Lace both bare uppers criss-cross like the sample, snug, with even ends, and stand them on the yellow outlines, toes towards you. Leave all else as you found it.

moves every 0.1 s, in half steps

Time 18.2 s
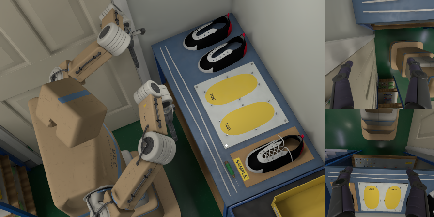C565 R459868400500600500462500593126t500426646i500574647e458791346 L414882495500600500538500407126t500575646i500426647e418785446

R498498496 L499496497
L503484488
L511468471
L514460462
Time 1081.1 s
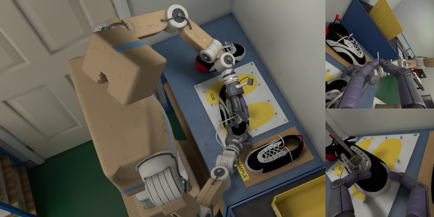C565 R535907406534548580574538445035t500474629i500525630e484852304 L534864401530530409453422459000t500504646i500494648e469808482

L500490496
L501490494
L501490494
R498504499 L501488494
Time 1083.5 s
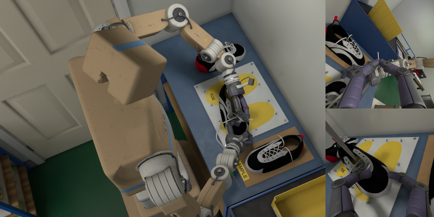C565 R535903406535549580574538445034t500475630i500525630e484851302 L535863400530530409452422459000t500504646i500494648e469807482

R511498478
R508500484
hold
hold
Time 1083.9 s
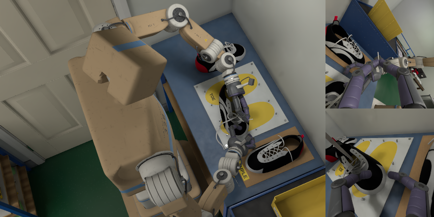C565 R537903402535549580574538445034t500475630i500525630e485851300 L535863400530530409453422459000t500504646i500494648e469807482

hold
R493502507
R488506516502500501500
R487508518
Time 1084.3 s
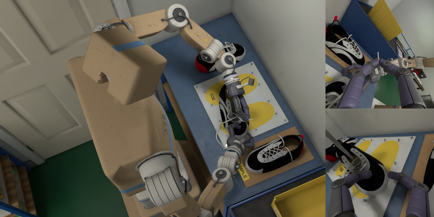C565 R536905405534549580574538445034t500475630i500525630e485851302 L535863400530530409453422459000t500504646i500494648e469807482

R489508514
R492508509
R494504506
hold
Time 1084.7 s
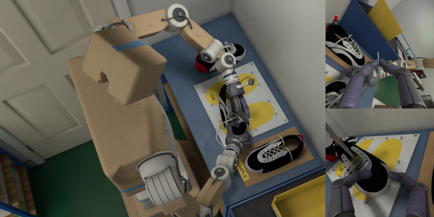C565 R535906406534549580574538445034t500475630i500525630e484852304 L535863400530530409453422459000t500504646i500494648e469807482

R498498499
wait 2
R498500499
R498502499
R498502499
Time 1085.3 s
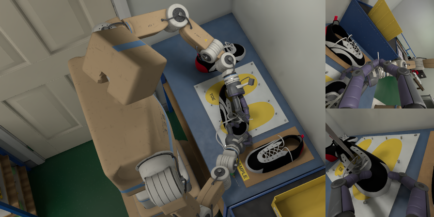C565 R535907406534548580574538445034t500475630i500525630e484852304 L535863400530530409452422459000t500504646i500494648e469807482

R498504499
hold
R498504499
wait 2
L498496499
L499492497
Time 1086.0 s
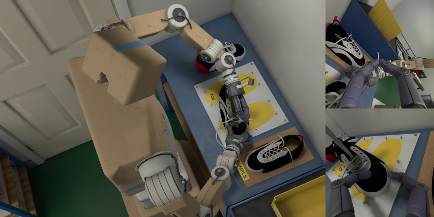C565 R535907406534548581574539445035t500474630i500525630e484852305 L535863400530530409452422459000t500504646i500494648e469807482

L500490496
L500490493
L500490493
Rt500501501 L500488493
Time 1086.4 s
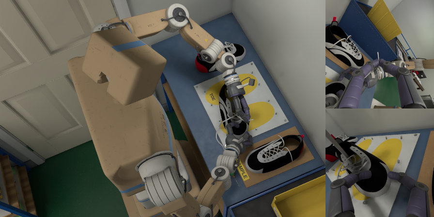C565 R535907406534548581574539445035t500474630i500525630e484852305 L535862399530530409453422458000t500504646i500494648e470806482

L501488494
L501488494
L500490496
L499490495
